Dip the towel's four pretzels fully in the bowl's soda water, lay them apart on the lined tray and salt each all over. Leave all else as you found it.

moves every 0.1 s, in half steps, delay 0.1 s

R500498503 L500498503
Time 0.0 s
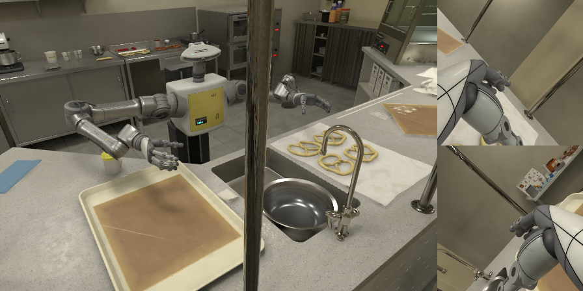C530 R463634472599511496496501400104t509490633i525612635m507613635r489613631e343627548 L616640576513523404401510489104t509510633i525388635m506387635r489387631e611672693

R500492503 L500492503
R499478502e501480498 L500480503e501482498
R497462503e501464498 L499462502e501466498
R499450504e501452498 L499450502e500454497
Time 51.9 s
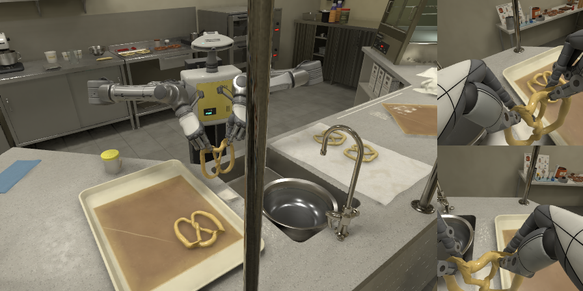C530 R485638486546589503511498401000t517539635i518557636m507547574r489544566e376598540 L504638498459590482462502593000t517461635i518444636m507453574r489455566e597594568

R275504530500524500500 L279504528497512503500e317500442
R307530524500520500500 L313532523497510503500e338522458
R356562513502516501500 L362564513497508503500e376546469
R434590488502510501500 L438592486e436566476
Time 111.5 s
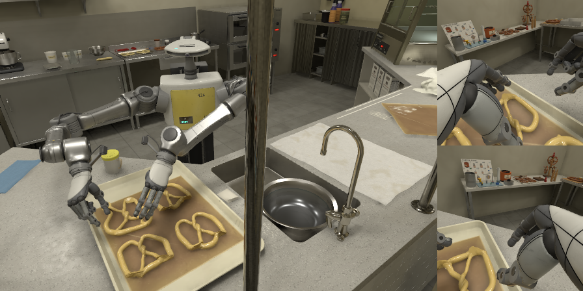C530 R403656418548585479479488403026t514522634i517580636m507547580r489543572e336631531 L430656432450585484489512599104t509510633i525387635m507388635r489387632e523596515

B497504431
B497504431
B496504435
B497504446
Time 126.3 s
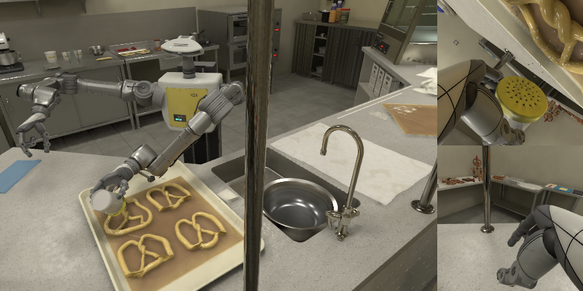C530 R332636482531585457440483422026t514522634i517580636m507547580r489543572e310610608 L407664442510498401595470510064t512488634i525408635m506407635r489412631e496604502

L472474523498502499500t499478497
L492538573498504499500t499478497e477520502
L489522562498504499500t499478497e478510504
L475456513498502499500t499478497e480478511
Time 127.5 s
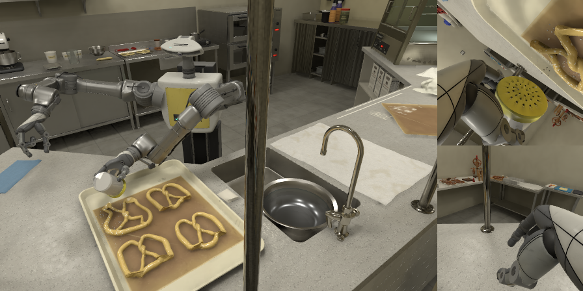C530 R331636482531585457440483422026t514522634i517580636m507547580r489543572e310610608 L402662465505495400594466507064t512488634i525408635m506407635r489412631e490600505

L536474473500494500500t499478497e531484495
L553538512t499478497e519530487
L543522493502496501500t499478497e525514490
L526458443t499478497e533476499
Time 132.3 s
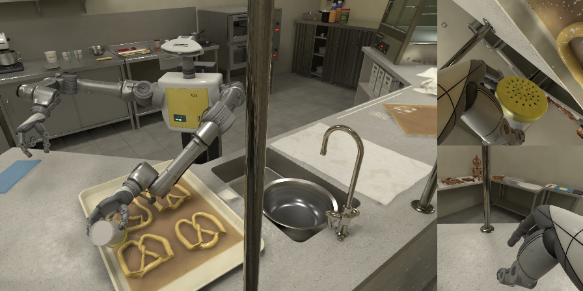C530 R331636482531585457440483422026t514522634i517580636m507547580r489543572e310610608 L418659402519501402595475518064t512488634i525408635m507407635r490412631e500615500

L511512475500498503500t499478497
L516452427500498503500t499478497
L523476452500498503500t500478497
Re499508492 L529538504502498501500t500478497e508530497
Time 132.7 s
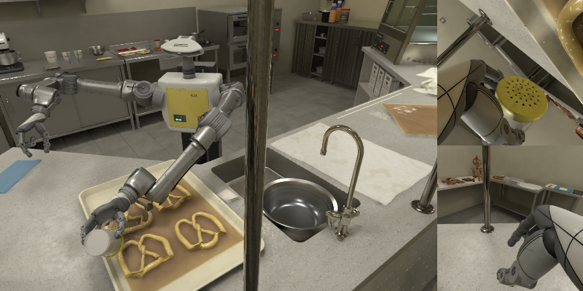C530 R332636482531585457440483422026t514522634i517580636m507547580r489543572e310610608 L419658391520502402595477519064t512488634i525408635m507407635r490412631e497622500

Re499508492 L532512485500498503500t500478497e498524499
L532452438499496502500t500478497
L531476458499496502500t500478497
L527540505502498501500t500478497
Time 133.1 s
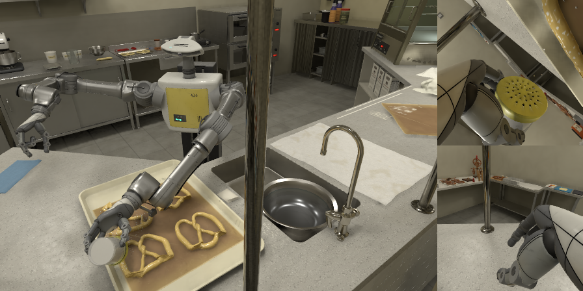C530 R332636482531585457440483422026t514522634i517580636m507547580r489543572e310610608 L425657385523503403595478521064t512488634i525408635m507407635r490412631e496625500

L536514495502498501500t500478497
L547452461500496503500t500478497
L542474470t500478497
L531536501500496500500t500478497
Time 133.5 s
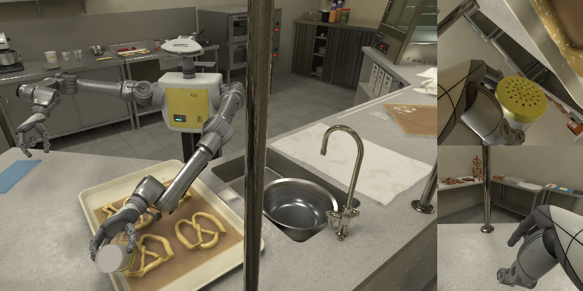C530 R332636482531585457440483422026t514522634i517580636m507547580r489543572e310610608 L433657380525503403595479523064t512488634i525408635m507407635r490412631e500627499

L536516495t500478497
L549454474500496500500t500478497
L545476500t500478497e525476495
L528542541t500478497
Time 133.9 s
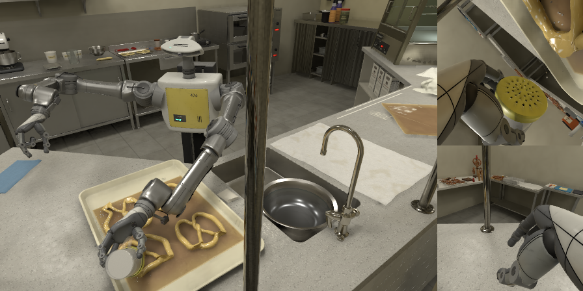C530 R331636482531585458440483422026t514522634i517580636m507547580r489543572e310610608 L440658377527504404594479526064t512488634i525408635m507407635r490412631e505626498

L513556543498500499500t500478497
Lt500478497
Lt500478497
Lt500478497
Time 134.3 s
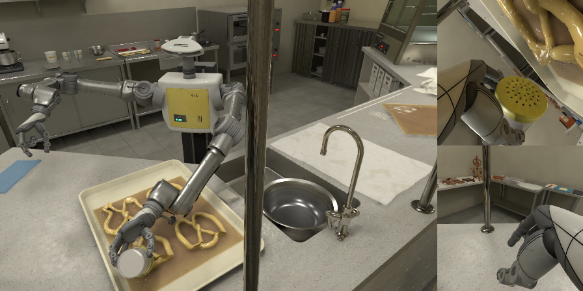C530 R332636482531585457440483422026t514522634i517580636m507547580r489543572e310610608 L443666383527503404594478526064t512488634i525408635m507407635r490412631e509626498

Lt500478497
Lt500478497
L505496504t500478497
Lt500478497
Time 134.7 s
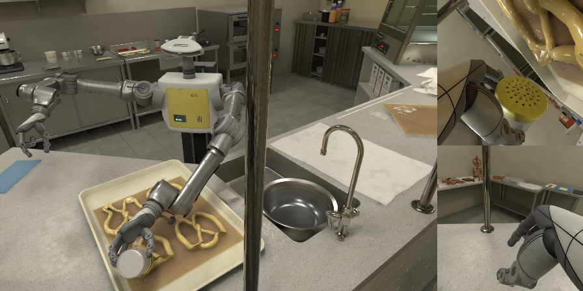C530 R332636482531585457440483422026t514522634i517580636m507547580r489543572e310610608 L443666383527503404594478526064t512488634i525408635m507407635r490412631e509626498

L503496505t500478497
Lt500478497
Lt500478497
Lt500478497
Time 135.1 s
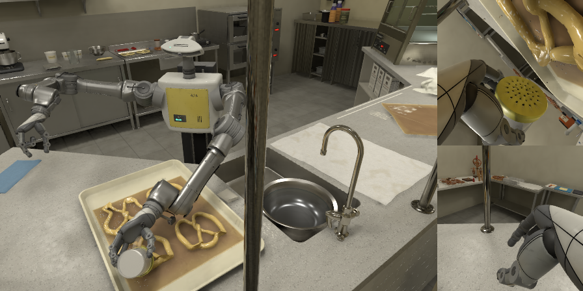C530 R332636482531585457440483422026t514522634i517580636m507547580r489543572e310610608 L443666383527503404594478526064t512488634i525408635m507407635r490412631e509626498

Lt500478497
L502470491t500478497
L503430476t500478497
L498448506498502499500t500478497
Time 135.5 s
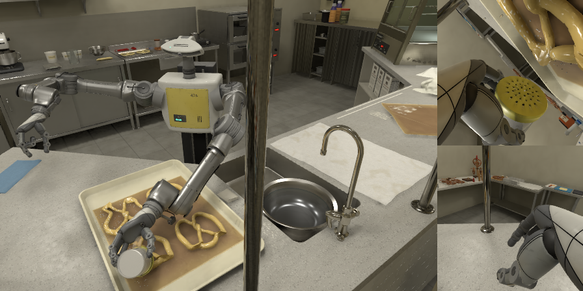C530 R332636482531585457440483422026t514522634i517580636m507547580r489543572e310610608 L443665383527503404594478526064t512488634i525408635m507407635r490412631e509626498

L488520566t500478497e517478499
L485534572500504497500t500478497e513484498
L487470521t500478497e490474502
L494460516498502499500t500478497
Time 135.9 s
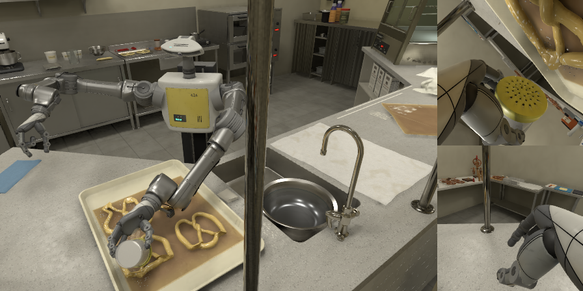C530 R332636482531585457440483422026t514522634i517580636m507547580r489543572e310610608 L440662390525502403594477524064t512488634i525408635m507407635r490412631e511618498

L501524569498502499500t500478497
L515536568500502497500t500478497
L528470501t500478497
L539458476498496499500t500478497e511484502
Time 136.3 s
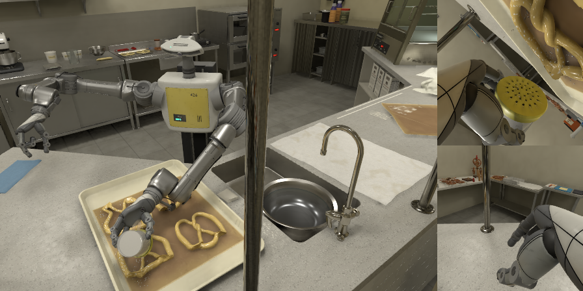C530 R331636482531585458440483422026t514522634i517580636m507547580r489543572e310610608 L440664398524502403594476523064t512488634i525408635m507407635r490412631e516615498

L544524517t500478497e523508498
L538534512500496500500t500478497e517516499
L530470450t500478497e489510498
L526460443500496503500t500478497e489514498
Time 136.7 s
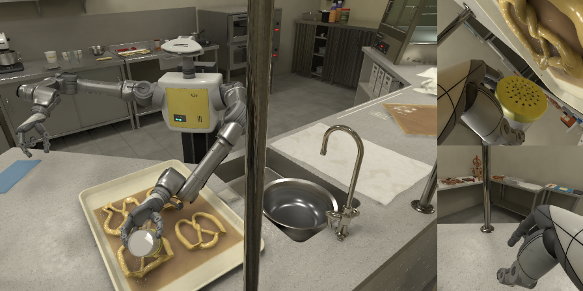C530 R332636482531585457440483422026t514522634i517580636m507547580r489543572e310610608 L447663397526502403594475525064t512488634i525408635m507407635r490412631e520613498

L526524501t500478497e508526497
L530536523500498500500t500478497
L535468493t500478497
L534456500t500478497
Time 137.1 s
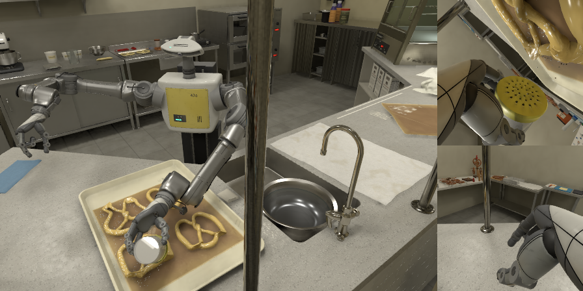C530 R331636482531585458440483422026t514522634i517580636m507547580r489543572e310610608 L453664392528502404593476526064t512488634i525408635m507407635r490412631e522615498

L528522562498500499500t500478497e534490503
L516536573500500497500t500478497
L504470522498502496500t500478497
L494460516t500478497
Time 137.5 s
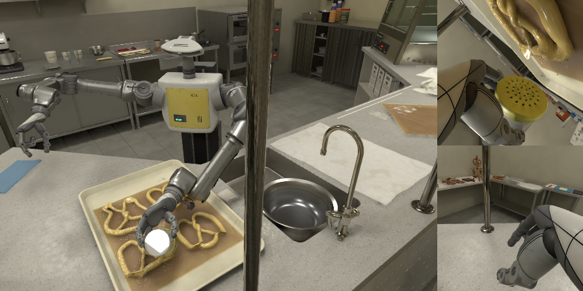C530 R332636482531585457440483422026t514522634i517580636m507547580r489543572e310610608 L458662399528501404593475527064t512488634i525408635m507407635r490412631e529609499

L491524566498502499500t500478497e503500500
L484536571500502497500t500478497
L479470519498504499500t500478497
L474460509t500478497
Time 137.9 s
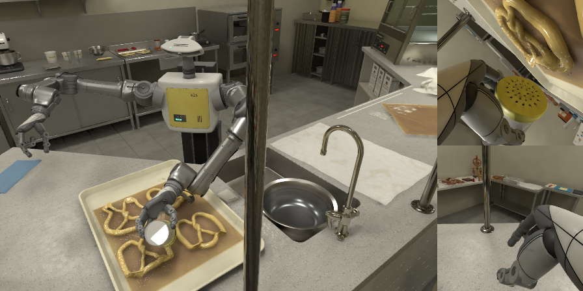C530 R332636482531585457440483422026t514522634i517580636m507547580r489543572e310610608 L455662407526500403593473525064t512488634i525408635m507407635r490412631e529606500

L476524558498502499500t500478497e484508497
L470536562500504497500t500478497e477510496
L464470505t500478497e470488501
L461458496500502500500t500478497e467486501
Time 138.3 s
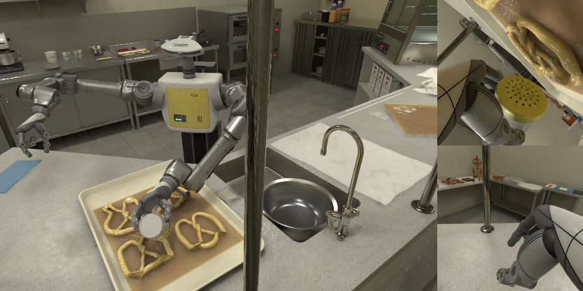C530 R332636482531585458440483422026t514522634i517580636m507547580r489543572e310610608 L449662413524499403593472523064t512488634i525408635m507407635r490412631e526605500

L465524546500504500500t501478497e473518495
L467534548t501478497e473520495
L460470492500504500500t501478497e463496500
L457458476499502502500t501478497e462494501
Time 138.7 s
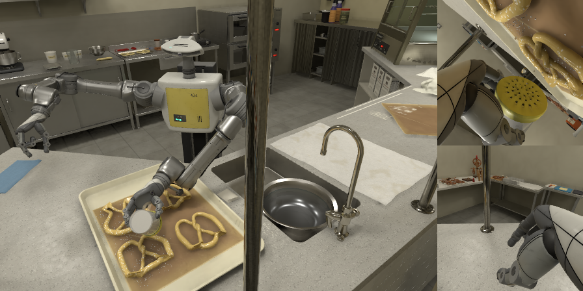C530 R332636482531585457440483422026t514522634i517580636m507547580r489543572e310610608 L440662417522499402594472521064t512488634i525408635m507407635r490412631e520605499

L463524521t501478497e469524497
L470534513502502501500t501478497e470532495
L475470449500502503500t501478497e466510500
L488456434t501478497e474510499
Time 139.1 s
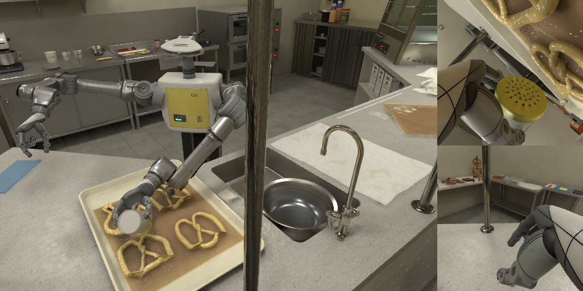C530 R331636482531585457440483422026t514522634i517580636m507547580r489543572e310610608 L433664417520500402594472520064t512488634i525408635m507407635r490412631e515608499

L505522485500500503500t501478497e491534495
L518544500503498503500t501478497
L524500466500498503500t501478497
L518466452499498502500t501478497
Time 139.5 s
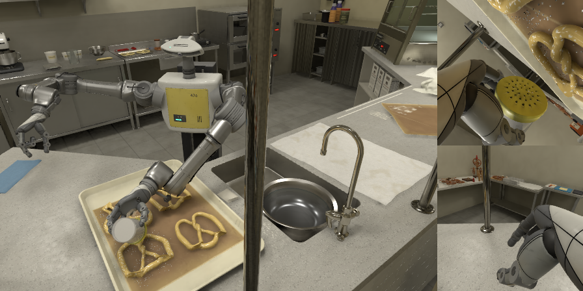C530 R331636482531585457440483422026t514522634i517580636m507547580r489543572e310610608 L432665410521501402594474520064t512488634i525408635m507407635r490412631e513611498

L511478475t501478497
Lt501478497
Lt501478497
Lt501478497
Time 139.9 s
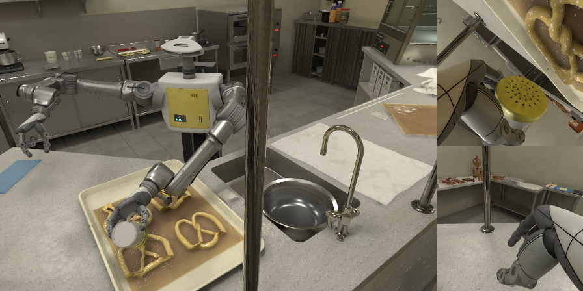C530 R331636482531585457440483422026t514522634i517580636m507547580r489543572e310610608 L434661403522501402594474521064t512488634i525408635m507407635r490412631e514611498

Lt501478497
Lt501478497
L502498501t501478497
Lt501478497
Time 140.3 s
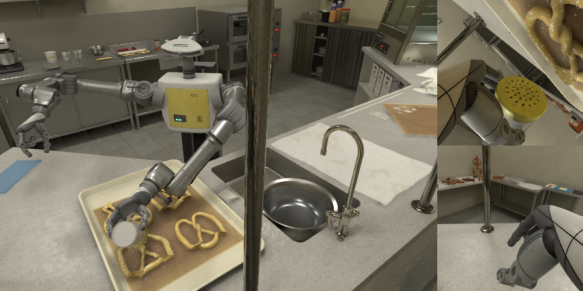C530 R332636482531585457440483422026t514522634i517580636m507547580r489543572e310610608 L435661403522501402594474521064t512488634i525408635m507407635r490412631e514612498

Lt501478497
Lt501478497
Lt501478497
Lt501478497
